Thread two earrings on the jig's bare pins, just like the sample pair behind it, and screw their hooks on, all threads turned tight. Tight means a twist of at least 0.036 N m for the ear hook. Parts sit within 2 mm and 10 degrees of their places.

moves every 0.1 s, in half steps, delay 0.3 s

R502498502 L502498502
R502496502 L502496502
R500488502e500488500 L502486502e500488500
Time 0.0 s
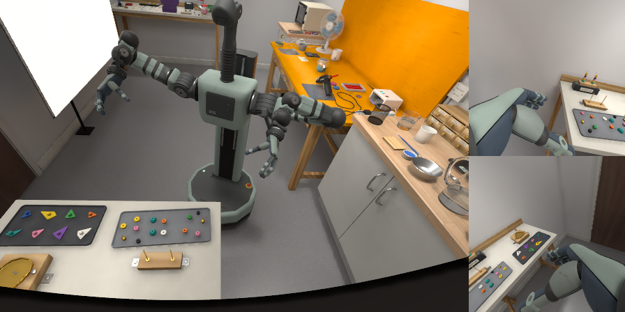C543 R406605424549552430413531462081t513490603i518589604m503590605r489590602e386597523 L533627383422552464454492588080t513510603i518411604m503411605r489410602e617612440

R500476502e500476500 L500476502e500476500
R502464502e500466498 L500466502e498466498
R502456502e500458498 L502456502e498460498
R502448502e502452498 L502448502e498454498
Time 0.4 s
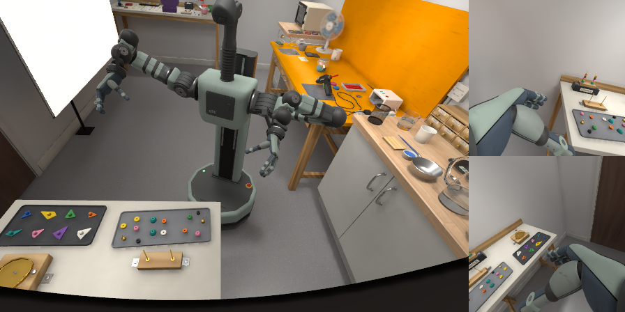C543 R406604424549552430413531462081t513490603i518589604m503590605r489590602e386596523 L533625383422552464454492588080t513510603i518411604m503411605r489410602e617611440

R502452502e500456498 L500452502e498454500
R500458502e500460498 L500458502e500458500
R500460502e500462500 L500460502e500462500
R502462502e500462500 L500462502e500464498
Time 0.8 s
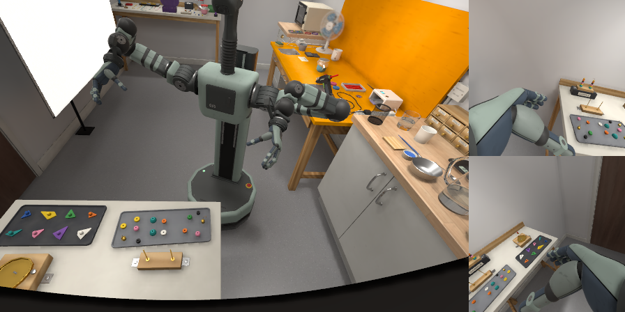C543 R406593424549552430413531462081t513490603i518589604m503590605r489590602e386587522 L533615383422552464454492588080t513510603i518411604m503411605r489410602e616602440

R502460502e500462500 L502460502e500462498
R502460502e500462500 L502460502e500460500
R502464502e500464500 L502464502e500464500
R502464502e498464500 L500464502e500464498
